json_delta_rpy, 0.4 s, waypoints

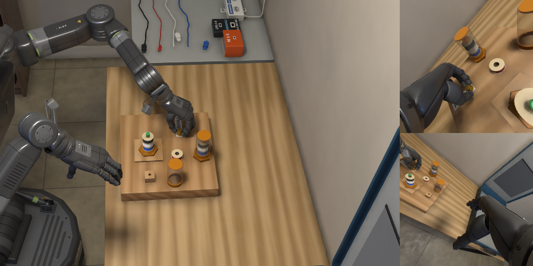R 460 -243 307, 0 0 -100, 99 17 0, 96, tips 15 -12 123, 21 106 124, 4 106 125, -13 107 122, -28 104 102. L 638 141 64, 0 0 -100, -100 9 0, 15, tips 15 -31 124, 24 -61 125, 6 -61 126, -9 -40 66, -21 -39 60. Camera 747 -1055 1467, -2 65 -76, 99 10 5

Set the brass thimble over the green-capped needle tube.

{"right": {"position": {"x": 0.1, "y": 0.0, "z": -0.1}}, "left": {"position": {"x": 0.1, "y": 0.0, "z": 0.6}, "grip": 0.00, "thumb": {"thumb_x": -0.1, "thumb_y": -5.2, "thumb_z": -1.1}, "index": {"index_x": -0.7, "index_y": 3.7, "index_z": -0.6}, "middle": {"middle_x": 0.1, "middle_y": 4.5, "middle_z": -0.7}, "ring": {"ring_x": 0.0, "ring_y": -0.1, "ring_z": 0.0}, "little": {"little_x": 0.5, "little_y": -0.1, "little_z": -0.4}}}
